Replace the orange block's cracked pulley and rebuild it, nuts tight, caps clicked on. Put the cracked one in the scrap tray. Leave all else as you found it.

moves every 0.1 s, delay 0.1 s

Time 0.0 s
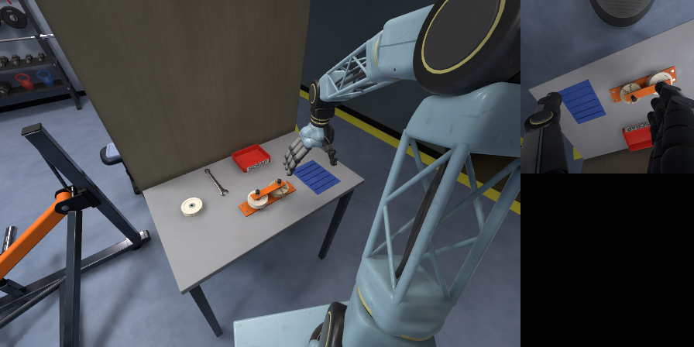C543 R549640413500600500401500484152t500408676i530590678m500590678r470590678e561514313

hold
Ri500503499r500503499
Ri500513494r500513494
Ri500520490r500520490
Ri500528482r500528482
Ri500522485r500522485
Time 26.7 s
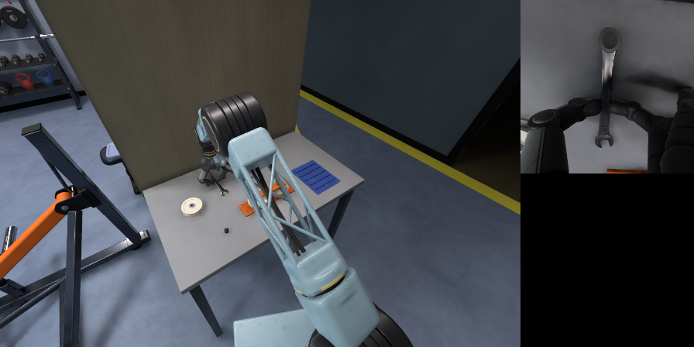C543 R445696443500600500581500559010t500480658i530618663m500513660r470618663e488565356

Rt500504499i500492505m500495498r500493505
R499497499i500492505r500493505
R499492499
R499487500i500492505r500495504
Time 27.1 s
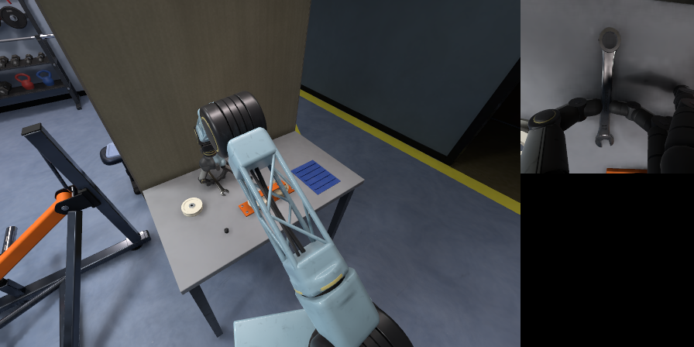C543 R445696443501600501581499559010t500480658i530612667m500514660r470613667e487564355

R501482501t500503498i500492505r500497502
R506471505500505501500i500492504
R513461512500512500500r500500499
R526465523500524500500r500500499
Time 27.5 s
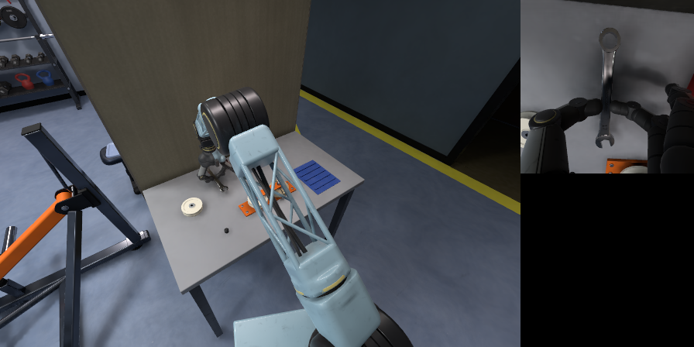C543 R446689443500600500582500557010t500481658i530603672m500514661r470607670e489561354

R536479532500534500500m500494497r500498501
R543493538499540500500r500494503
R543497539500541500500
R542500538500541500500
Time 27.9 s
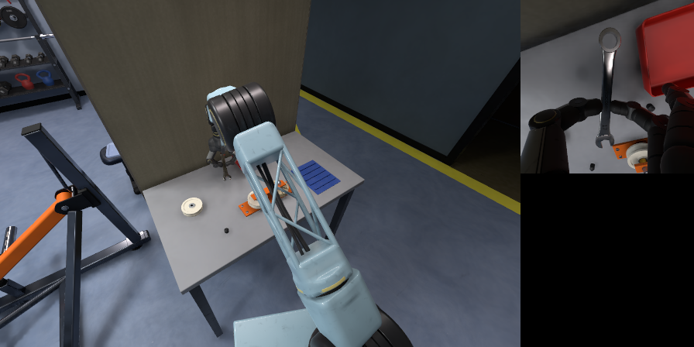C543 R459679455500600500599500517010t500481658i530600674m500514661r470606671e493561356

R542499538500541500500r500497501
R543500538500541500500
R543500537501540499500
R537500532501536499500
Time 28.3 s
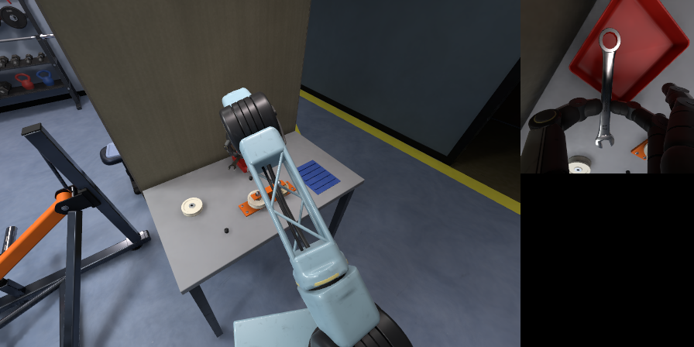C543 R476679471499600499591500459010t500481658i530600674m500514661r470600673e496570365

R530499526501529500500
R517499516500517500500
R507499506
hold
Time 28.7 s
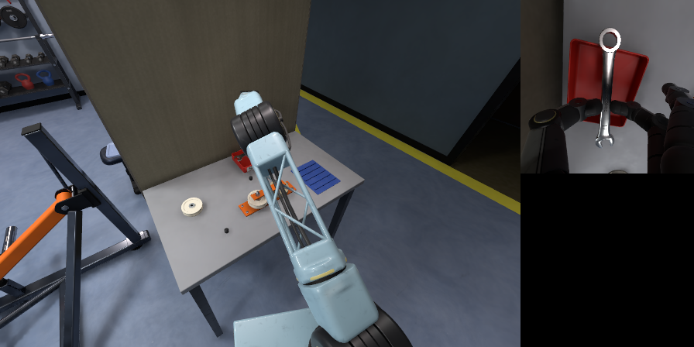C543 R488679481500600500568500426010t500480658i530600674m500514661r470600673e501579372

R499499499501499500500
hold
hold
R502505502500501500500
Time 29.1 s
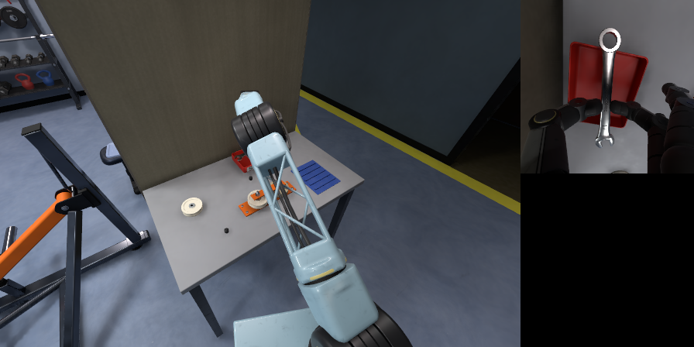C543 R488679482500600500567500425010t500480658i530600674m500514661r470600673e501579372

R504510504
R504513504500501500500
R502511502
R501509500
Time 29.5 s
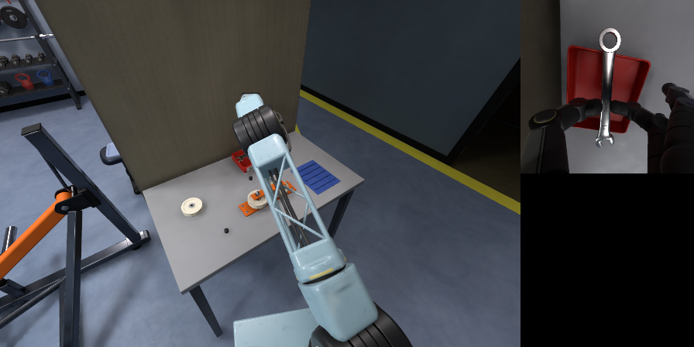C543 R489682483500600500566500425010t500480658i530600674m500514661r470600673e501581373

R501507500
R501504500
hold
hold
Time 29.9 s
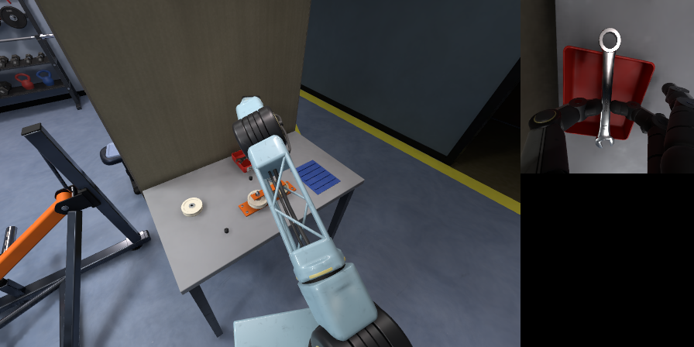C543 R489685484500600500566500425010t500481658i530600674m500514661r470600673e501583374

hold
Rt500502499m500497498
Rt500501500m500499500
Rt500499500m500501500
hold
Rt500498500i500505498m500503500r500505498
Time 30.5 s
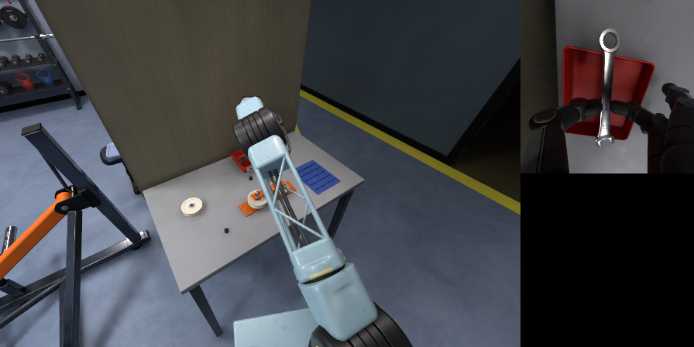C543 R490685484500600500566500425010t500480658i530600674m500514661r470600673e501583374

Rt500495500i500513493m500507500r500513493
Rt500492500i500516490m500510500r500515491
Ri500516489m500508499r500516489
Rt500497499i500513490r500513490
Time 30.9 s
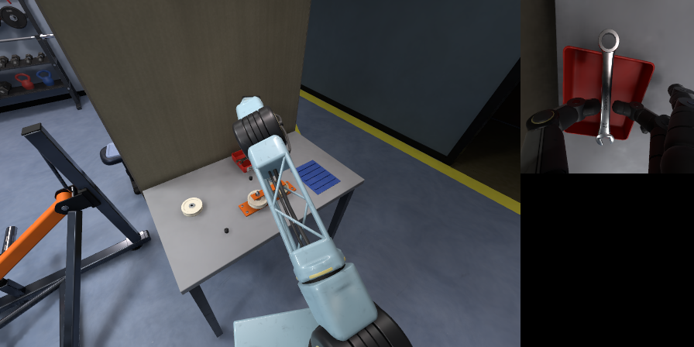C543 R490685484500600500566500425020t500476658i530610668m500520661r470610668e501582374

Ri500509493r500509493
Rm500501500r500506495
Ri500503498
hold
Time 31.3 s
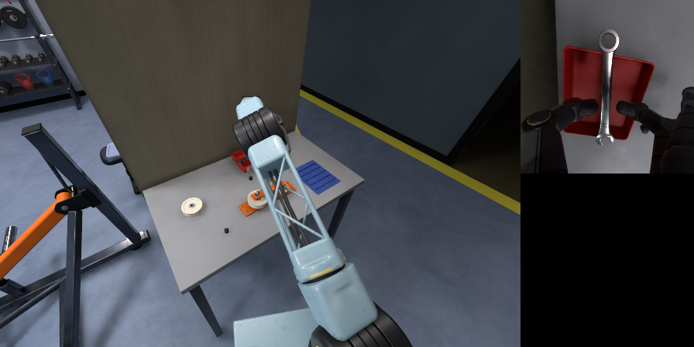C543 R490685484500600500566500425028t500473657i530623659m500524660r470622659e501583374

hold
R500494500
R500487500i500501499
R500483500
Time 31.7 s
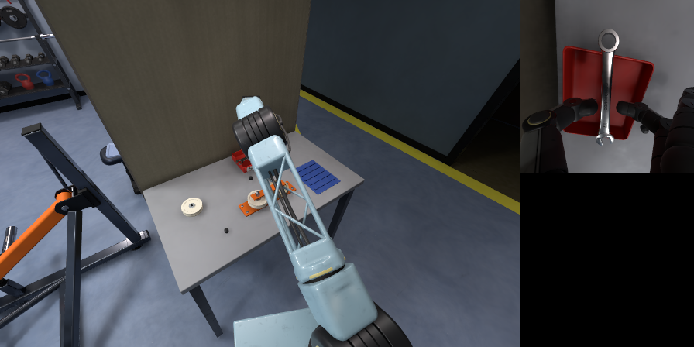C543 R490685483500600500566500425028t500473657i530623658m500524660r470624657e501582374

R500486500
R500492500
Ri500502498
hold
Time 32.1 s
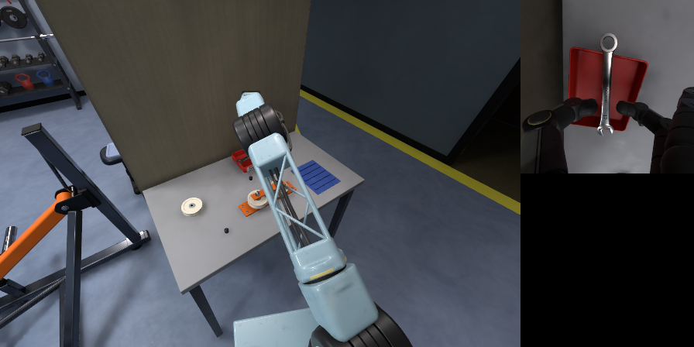C543 R490679484500600500566500425028t500473657i530623658m500524660r470624657e502580373

hold
Rt500500501
Rt500492509i500498502m500508508r500496504
Rt500475518i500488509m500528518r500485511
Rt500452520i500477515m500551519r500473518
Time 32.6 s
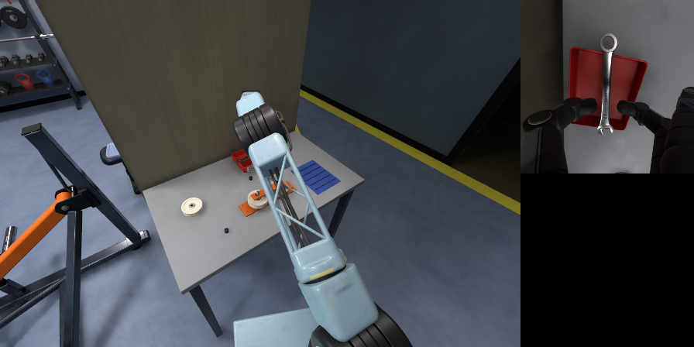C543 R490679484500600500566500425035t500470662i530622660m500529664r470623659e502580373

Rt500446512i500472516m500556510r500472517
Rr500479511
Rt500474496m500519497
Ri500498500
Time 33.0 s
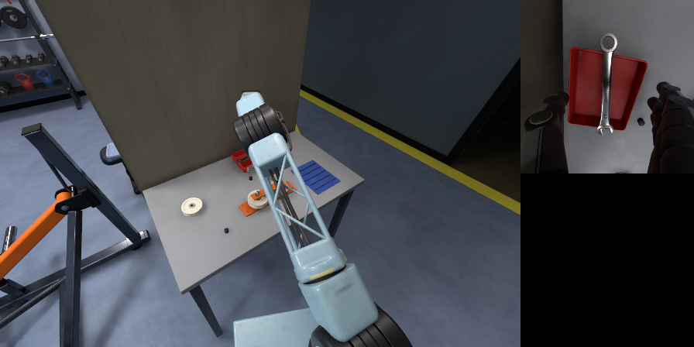C543 R490679483500600500566500425148t500416679i530591678m500587679r470593677e502580373

Rt500494498
R501499501t500500499i500498500m500499500r500498500
R509496508t500505500i500494500m500495500r500494500
R517493515500499500500t500509500i500491500m500492500r500492500
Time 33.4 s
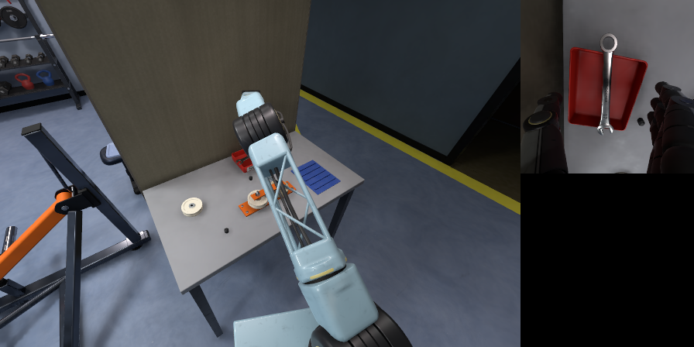C543 R490679484500600500566500425152t500409676i530589678m500589678r470589678e502580373

R522492519t500510500i500490500m500490500r500490500
R518492517500499500500t500510500i500490500m500490500r500490500
R511494511500499500500t500508500i500490500m500489500r500489500
Rt500507499i500490499m500490499r500489499
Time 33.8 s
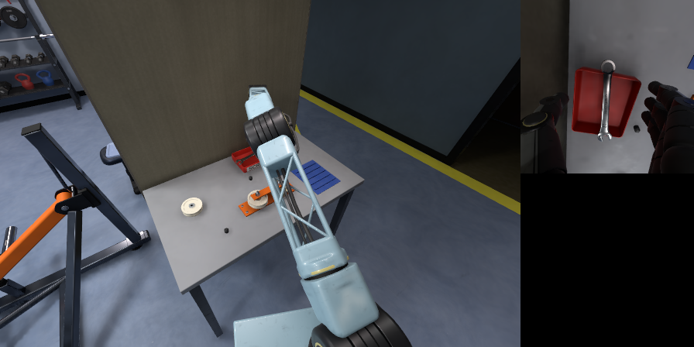C543 R497675491500600500567500425132t500421677i530577679m500576679r470577679e508585377

R501500500t500506499i500490499m500490499r500489499
Rt500506500i500489500m500490500r500489500
Rt500507500i500489500m500489500r500490500
Rt500508500i500489500m500489500r500489500
